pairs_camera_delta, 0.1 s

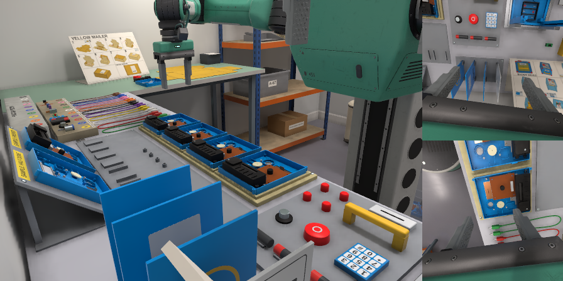R -105 -176 924, 4 93 37, -82 24 -51, 70. L 108 -83 233, 5 93 37, 47 31 -83, 110. Camera 307, -5 -93 -37

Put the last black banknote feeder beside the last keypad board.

R: position x=+14 y=-3 z=+9 rotation rx=+0.2 ry=+0.1 rz=-0.3 | L: position x=+0 y=+0 z=+0
